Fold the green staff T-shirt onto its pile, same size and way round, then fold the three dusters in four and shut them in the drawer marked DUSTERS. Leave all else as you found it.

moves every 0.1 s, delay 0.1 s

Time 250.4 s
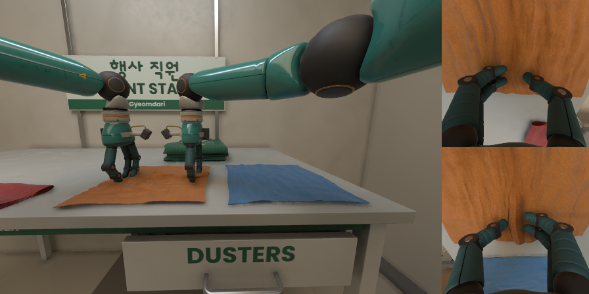C509 R481534350500600501499499600028t500478645i512523646m488523646e541478303 L434535347500600502501502400029t500523645i512477646m488477647e390468287 E500509

Rt500502500i500498500m500499500 Li500501500m500501500
Rt500507499i500495499m500495499 Lt500496499i500503499m500503499
Rt500511497i500492498m500492498 Lt500492498i500505499m500506499
Rt500514495i500489497m500489497 Lt500487496i500509497m500509497
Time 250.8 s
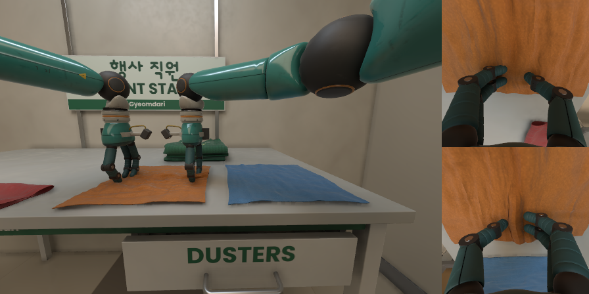C509 R481534350500600501499499600020t500483644i512519646m488519646e541478304 L433535347500600501501501400024t500521644i512480646m488480646e390468287 E500509

Rt500510497 Lt500486495i500511497m500511497
Rt500507498i500494498m500494498 L500501500t500486495i500512497m500512497
Rt500501501i500498500m500498500 Lt500493498i500507499m500507499
Rm500499501 Lm500504499
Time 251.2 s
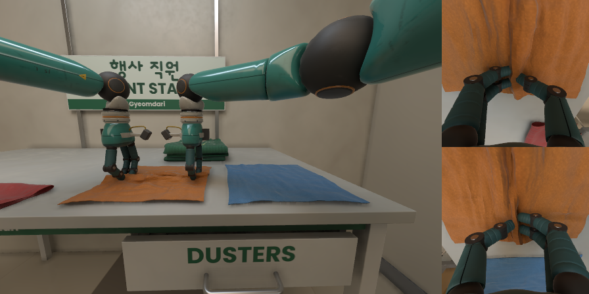C509 R482535349500600501499499600001t500493641i512511643m488511643e541478303 L434535347500600501501501400000t500505640i512492643m488492643e390468286 E500509

Rt500497503i500501502m500501502 Lt500501502i500501501m500500501
Rt500501501i500499501m500499501 Lt500502502i500500501m500499501
Rt500501500 Lt500504503i500498501m500498502
Rt500504498i500496499m500496499 Lt500501502i500500501m500500501
Rt500503499 Lt500501502i500500501
R500501500t500506498i500495498m500495498 Lt500496498i500504499m500504499
Rt500507497i500495498m500494498 Lt500493497i500505498m500505498
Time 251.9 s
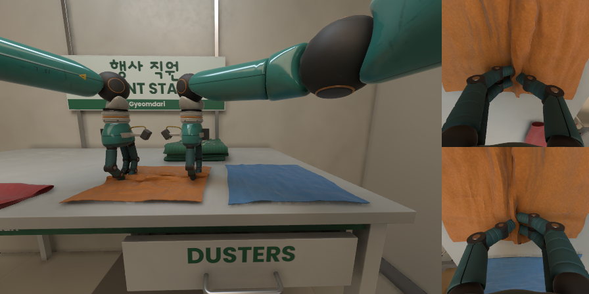C509 R481535350500600501499499600000t500494642i512508644m488508644e541478303 L434535347500600501501501400000t500508643i512491645m488492645e390468286 E500509

Rt500512494i500490496m500490496 L500501500t500490496i500508497m500508497
Rt500512494i500490496m500489496
Rt500516491i500487494m500487494 Lt500485492i500512495m500512495
Rt500517491i500486494m500486494 Lt500482490i500515493m500515493
Li500516493
Rm500485494 Lt500482489m500515493
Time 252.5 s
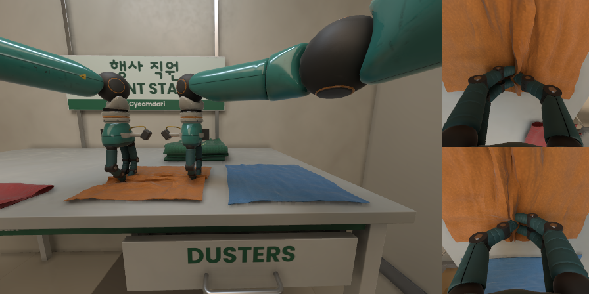C509 R481534350500600501499499600000t500496642i512506644m488507645e541478303 L434535347500600501501501400000t500505643i512494645m488494644e390468287 E500509

Rt500517490i500485493m500485493
Rm500484493
Li500516492m500516492
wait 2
R500499500 L499498500
R500497500501500500500 L499496500
R500493500 L500492500501500500500
R500490500501500500500 L500489500
R500487500502500500500e503490502 L500486501502500500500
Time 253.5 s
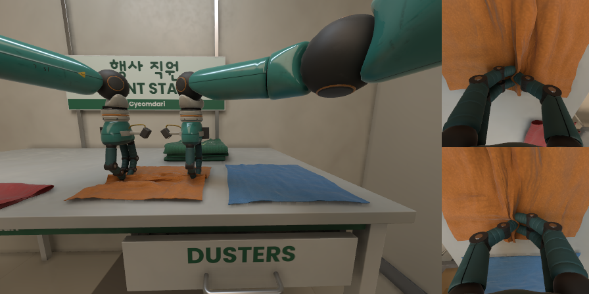C509 R482532349500600502499498600000t500496642i512506644m488507645e542477304 L434533347500600502501502400000t500505643i512494645m488494644e389467286 E500509

R500486500502500500500t500518489 L500484501502500500500
R500484501502500500500 L500482502503500500500
R501483502503500500500 L500482503503500500500
R500481504504500500500 L500482505503500500500
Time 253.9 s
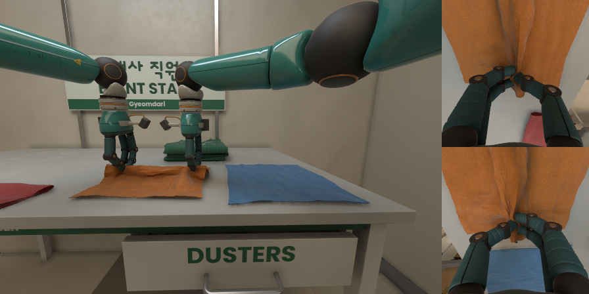C509 R481526350500600506499494600000t500496642i512506644m488507645e544472304 L434526348500600506501506400000t500505643i512494645m488494644e388464285 E500509

R500481505503500500500 L500482505503500500500
R500482505503500500500 L500482506503500500500
R500482505503500500500 L500482506503500500500
R500482505503500500500 L500482506504500500500
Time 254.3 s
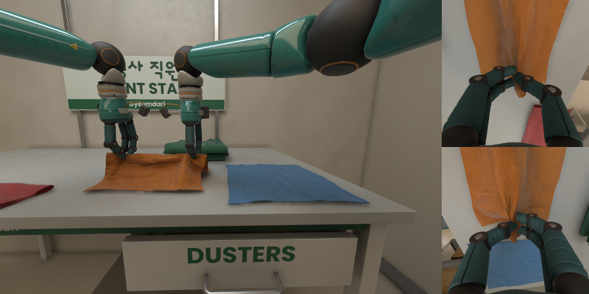C509 R481518352500599511499489599000t500496642i512506644m488507645e543468304 L433518350500599510501510401000t500505643i512494645m488494644e388461285 E500509

R500482505504500500500 L500482506504500500500
R500482505504500500500 L500482505504500500500
R500482506504500500500 L499482505504500501500
R500483506504500500500 L499483506504500501500
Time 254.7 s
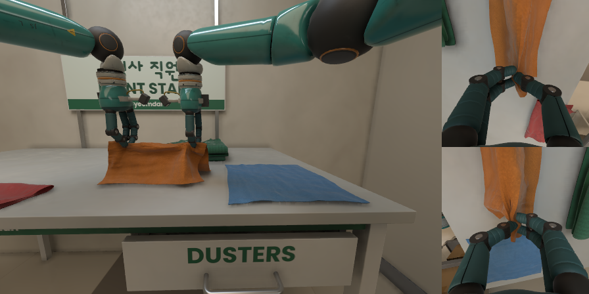C509 R481510354499599516499484599000t500496642i512506644m488507645e543464304 L434510353500599516501516401000t500505643i512494645m488494644e388458284 E500509

R500484505504500500500 L500484506503500500500
R500487505503500500500 L500487505503500500500
R500488504502500500500 L500489504
R500492503502500500500 L500492503502500500500
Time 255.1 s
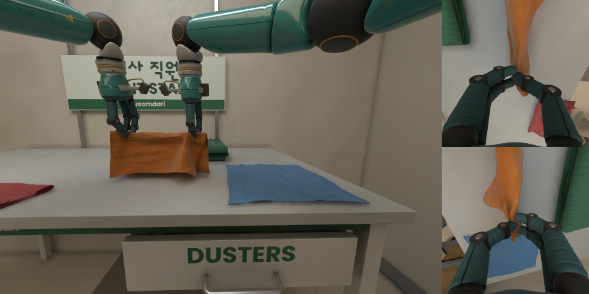C509 R481504357499598521499479598000t500496642i512506644m488507645e543461304 L433504355499598521501521402000t500505643i512494645m488494644e389456284 E500509

R500494502 L500494502
hold
R500499501
L500500500
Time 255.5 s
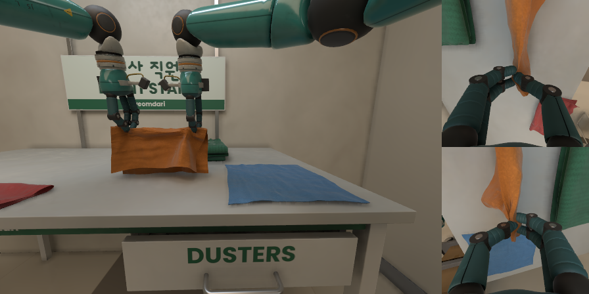C509 R481501357499597523499477597000t500496642i512506644m488507645e543460304 L433501356500597522501522403000t500505643i512494645m488494644e389456284 E500509

hold
hold
hold
hold
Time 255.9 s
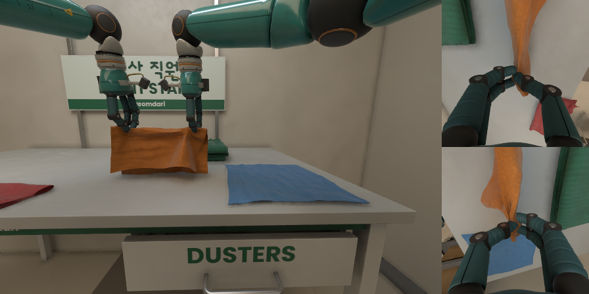C509 R481501358499597523499477597000t500496642i512506644m488507645e543460304 L433501356500597522501522403000t500505643i512494645m488494644e389455284 E500509

hold
hold
hold
hold
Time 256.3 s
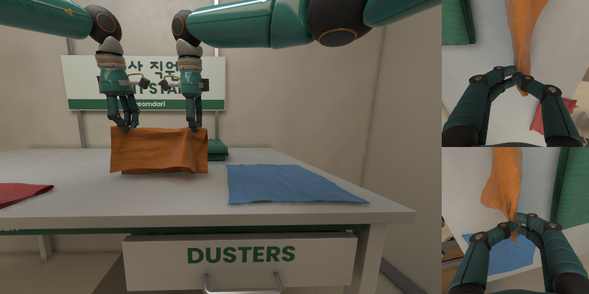C509 R481501358499597523499477597000t500496642i512506644m488507645e543460304 L433501356500597522501522403000t500505643i512494645m488494644e389455284 E500509

hold
hold
hold
hold
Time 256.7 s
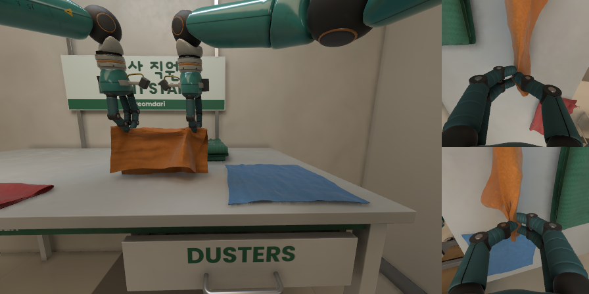C509 R481501358499597523499477597000t500496642i512506644m488507645e543460304 L433501356500597522501522403000t500505643i512494645m488494644e389455284 E500509

hold
hold
hold
hold
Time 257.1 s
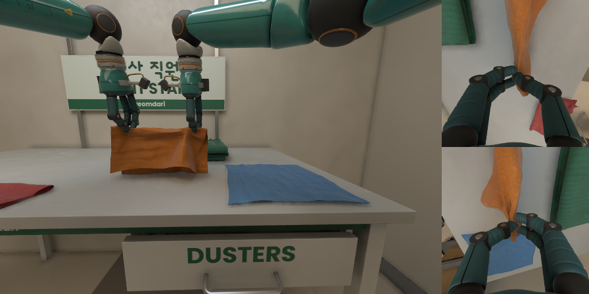C509 R481501358499597523499477597000t500496642i512506644m488507645e543460304 L433501356500597522501522403000t500505643i512494645m488494644e389455284 E500509

hold
R500500497e501496501 L500500498
R500499495 L500499495
R500498493 L499498492501500500500e495495494
R501498491 L500498491
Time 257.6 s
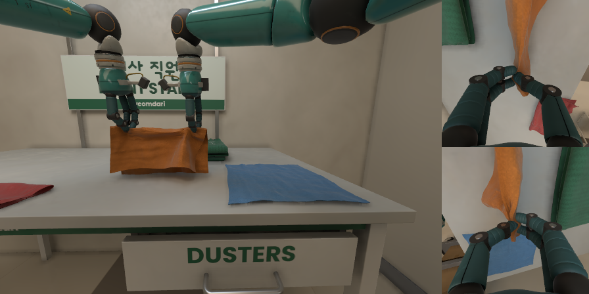C509 R481501356499597523499477597000t500496642i512506644m488507645e544459304 L433501354500597522501522403000t500505643i512494645m488494644e388455283 E500509

R501498489501500500500 L500498489
R501498487 L500498487
R500497485 L500497485501500500500
R501497483501500500500 L499497483
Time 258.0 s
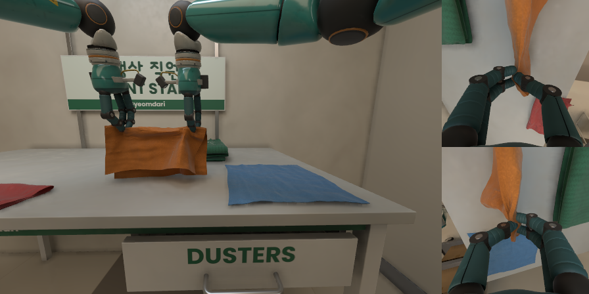C509 R482500351499597524499476597000t500496642i512506644m488507645e548459304 L433501349500597523501523403000t500505643i512494645m488494644e385454279 E500509

R501498480 L499497480
R501498479 L500498479501500500500
R500498478500500500500 L500498478
R500498476501500500500 L500498476
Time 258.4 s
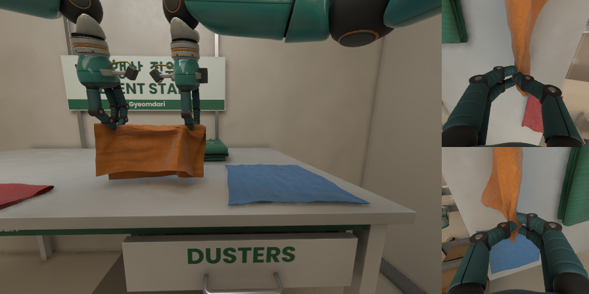C509 R482500342499597525499475597000t500496642i512506644m488507645e552459305 L433499341499597525501525403000t500505643i512494645m488495644e380453274 E500509

R501498476 L500499475501500500500
R501499476501500500500 L500500476
R500501476e506497500 L500500476
R500501476e506490499 L500501476500500499500
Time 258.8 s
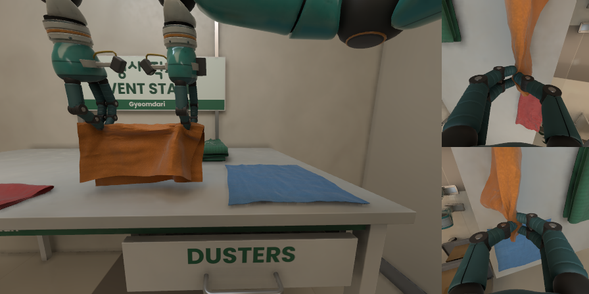C509 R482499332499596527498473596000t500496642i512506644m488507645e555459305 L434499330499596527501527404000t500505643i512494645m488495644e376451267 E500509

R500500475501500500500e505486498 L500501476501500500500
R500500475 L500501475
R501502475 L500501475
R501503476500501499500 L500503476500500499500
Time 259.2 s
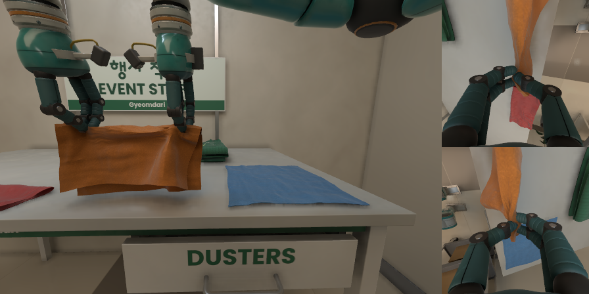C509 R482500321499596528498472596000t500496642i512506644m488507645e557457305 L434500319499596528501528404000t500505643i512494645m488495644e373450260 E500509

R500501477 L500501477501500499500
R500501476501500500500e500491499 L500502476501500500500
R500503475e500485497 L500503475e495497483
R501505476e499490498 L500505475
